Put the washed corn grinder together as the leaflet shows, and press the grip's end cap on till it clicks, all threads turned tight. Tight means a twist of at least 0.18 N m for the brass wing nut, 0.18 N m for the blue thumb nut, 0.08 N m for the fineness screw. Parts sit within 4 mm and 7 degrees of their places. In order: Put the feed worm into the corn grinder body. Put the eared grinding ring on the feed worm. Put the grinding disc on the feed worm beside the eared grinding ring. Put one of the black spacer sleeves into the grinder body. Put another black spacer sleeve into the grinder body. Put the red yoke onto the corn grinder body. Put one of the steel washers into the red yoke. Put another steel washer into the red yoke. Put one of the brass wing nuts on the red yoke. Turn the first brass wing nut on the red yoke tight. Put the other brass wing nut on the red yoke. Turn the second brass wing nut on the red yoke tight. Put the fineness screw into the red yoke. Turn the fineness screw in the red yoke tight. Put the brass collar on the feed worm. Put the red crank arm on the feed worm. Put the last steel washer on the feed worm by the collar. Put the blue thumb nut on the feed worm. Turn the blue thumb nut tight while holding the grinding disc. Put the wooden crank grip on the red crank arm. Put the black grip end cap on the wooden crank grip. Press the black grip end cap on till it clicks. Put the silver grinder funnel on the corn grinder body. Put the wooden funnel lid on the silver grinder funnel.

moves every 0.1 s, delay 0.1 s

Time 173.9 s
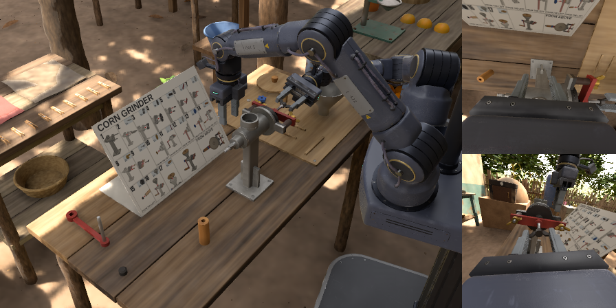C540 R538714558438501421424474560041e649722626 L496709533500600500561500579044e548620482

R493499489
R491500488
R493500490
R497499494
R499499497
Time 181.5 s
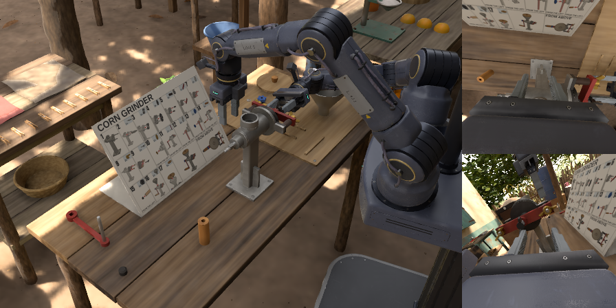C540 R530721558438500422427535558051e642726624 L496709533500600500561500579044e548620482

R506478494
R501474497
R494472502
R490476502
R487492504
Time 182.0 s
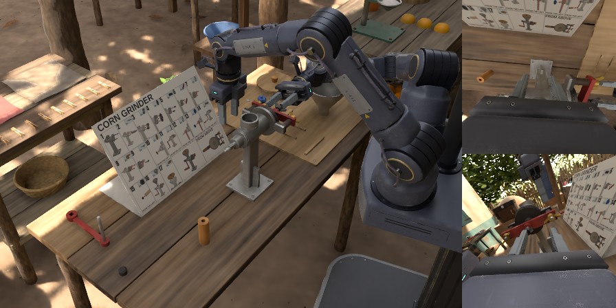C540 R530714559437502422427533560052e642720628 L496709533500600500561500579044e549619482

R489503507
R494503504
hold
hold
hold
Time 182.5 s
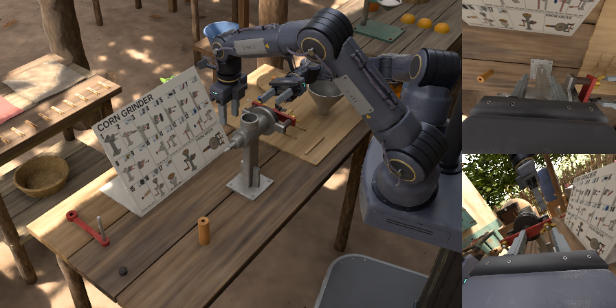C540 R526712560439500421426535557053e638721627 L496709533500600500561500579044e548620482

R498503502
R496506503
hold
R497506503
hold
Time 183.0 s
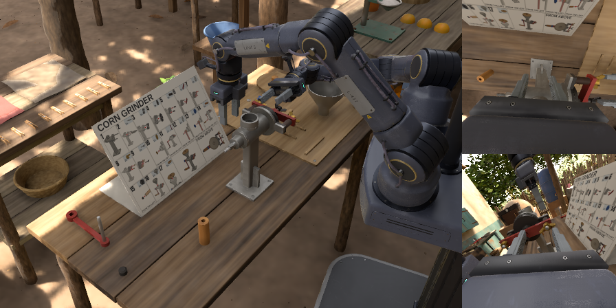C540 R526713561439499421425536556055e637722626 L496709533500600500561500579044e548620482

hold
R504500498503502500507 L500493499
R510496495 L500485499
R517495502502501500510 L501474500
R520496514502500500500 L503468499
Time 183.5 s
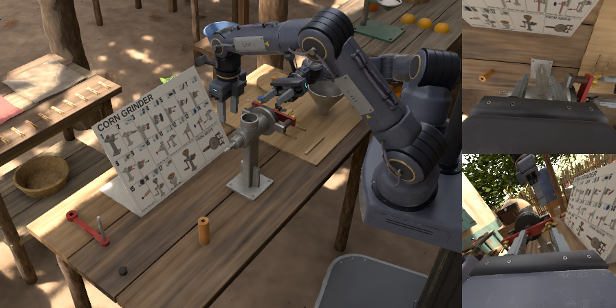C540 R528712560438500421426535558059e639721627 L496705533500600500561500579044e549619482

R524498524510499499489 L502469499
R527499530519499498500e526466514 L501476498
R531496536525498497500 L500487499
R532491541528496496500
R532488542529494496500
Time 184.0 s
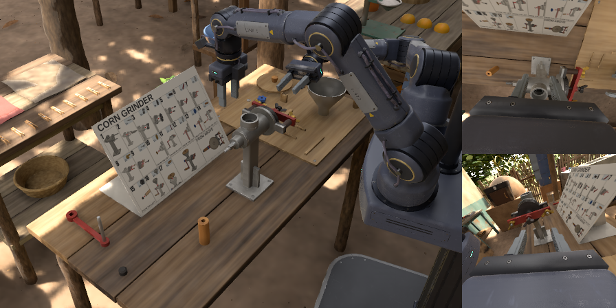C540 R544710578441529425426516565052e656700634 L496694533500600500561500579044e552616480

R531486544529494495500
R529485543528493495500 L501499498
R529483543528491494500
R529482543527489493500
R529482543527488493500
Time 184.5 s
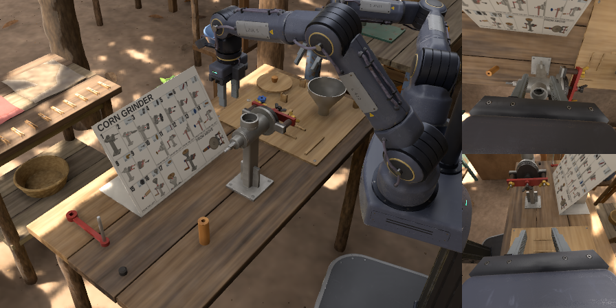C540 R558703600454567442418493557052e663677635 L496693533500600500561500579044e552616480

R528481543526488492500
R529479545525487491500
R530477546525486490500e495455488
R531477546524485489500e495457486
R532476544523485487500e494465488
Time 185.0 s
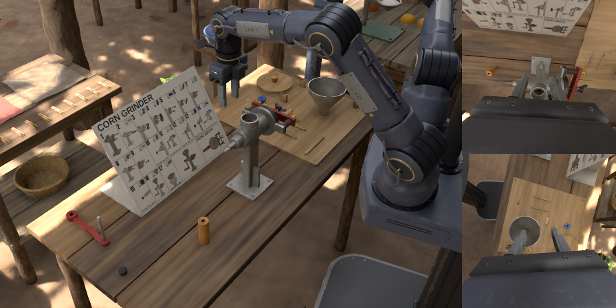C540 R574692625477593471406486531052e664654630 L496694533500600500561500579044e552616480

R531476542521485487500
R526479534517487489500
R520486522513490491500e497479489
R511493510508495494500
hold
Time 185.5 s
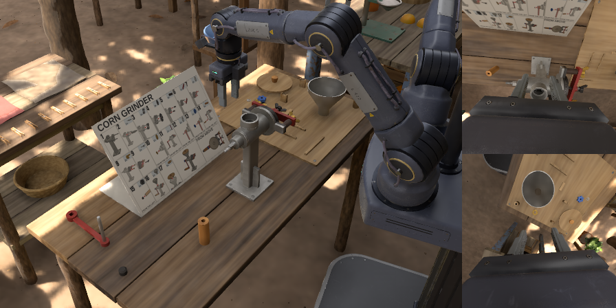C540 R587683643499600499400499507052e662639624 L496694533500600500561500579044e552616480

R501499499
hold
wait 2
L501501498
R500500498 L501502498
hold
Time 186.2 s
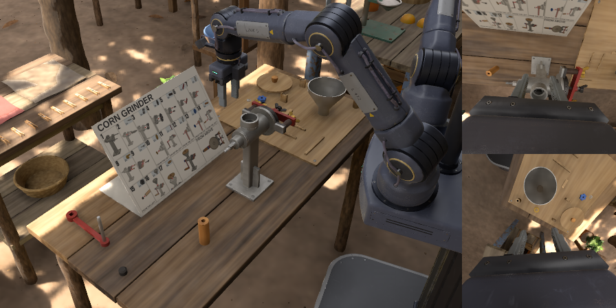C540 R587683643500600500400500507052e662637623 L496694533500600500561500579044e552616480

hold
hold
B502500495
B505502485
L500500500 B511504472
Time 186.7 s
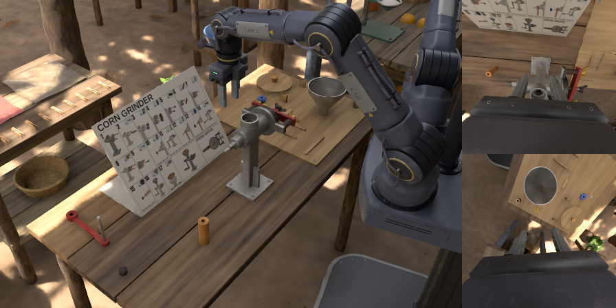C540 R588683643500600500400500508052e662638623 L496694534500600500562500578044e551616480

B516505459
B520506447
B523507438
B527508430
B528508426
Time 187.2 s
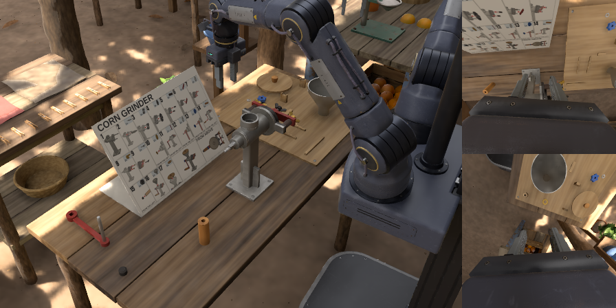C540 R605683651500600500403500526052e673638619 L494694561500600500575500566044e540616496

B529509424
B529509424
B527508428
B525507435
B521506444
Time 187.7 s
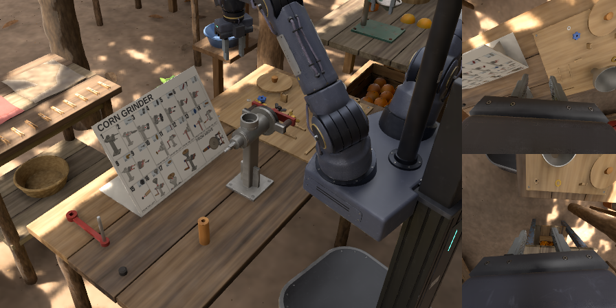C540 R632683658500600500414500551052e688638607 L501694601500600500590500543044e527616526

B518506452
B513504465
B508503479
B503501491
hold
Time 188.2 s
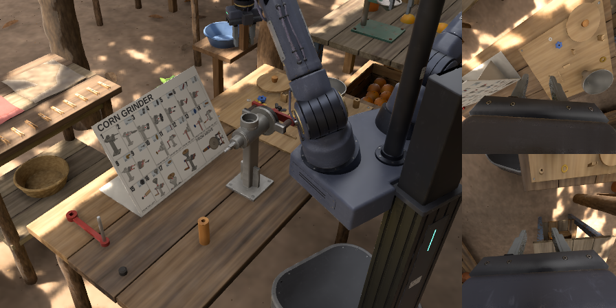C540 R646683658500600500422500562052e696638599 L508694619500600500595500530044e523616544

hold
hold
R499499499 L499500499
hold
hold
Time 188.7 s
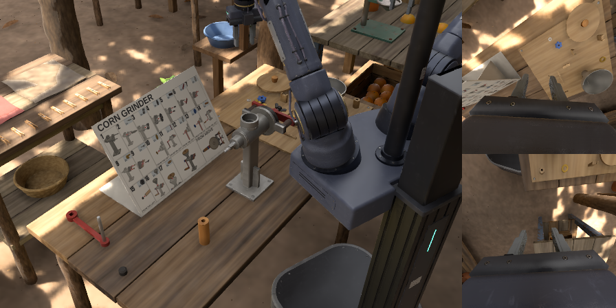C540 R646683658500600500422500562052e696638599 L508694619500600500595500530044e523616544

L507503500
L516510503500501500500
L531521508500502500500
L542529513500502500500
L552533517500503500500
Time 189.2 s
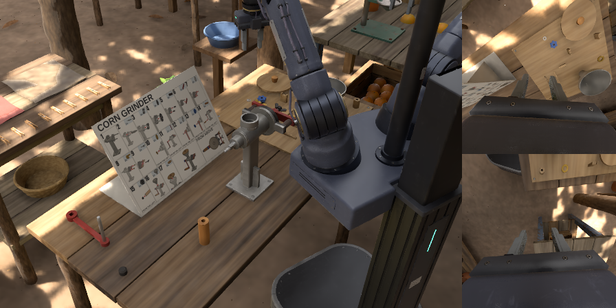C540 R646683658500600500422500562052e696637599 L518701622500600500596500528044e526617547

L552532520501504500500
L555533523501504500500
L555531524500504500500
L556529523500505500500
L555527523501506499500
